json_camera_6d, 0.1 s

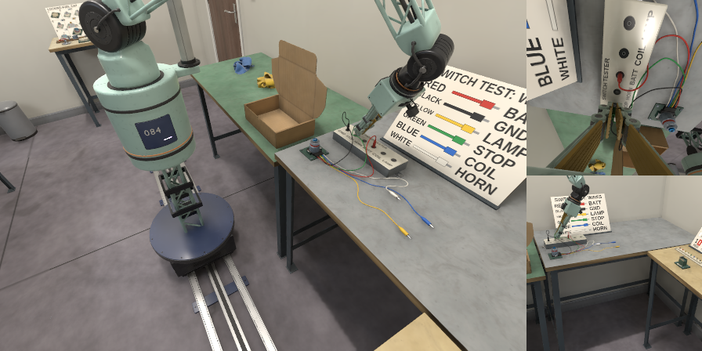R 362 -172 961, -15 35 92, -88 38 -29, 8. Base. Camera 613, -6 -74 -67
{"arm": {"position": [0.362, -0.172, 0.961], "rotation": [0.455, 0.854, -0.252, -0.877, 0.381, -0.293], "gripper": 0.008}, "base": [0.000, 0.000, 0.000]}

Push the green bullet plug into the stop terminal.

{"arm": {"position": [0.362, -0.166, 0.966], "rotation": [0.455, 0.854, -0.254, -0.877, 0.380, -0.293], "gripper": 0.000}, "base": [0.000, 0.000, 0.000]}
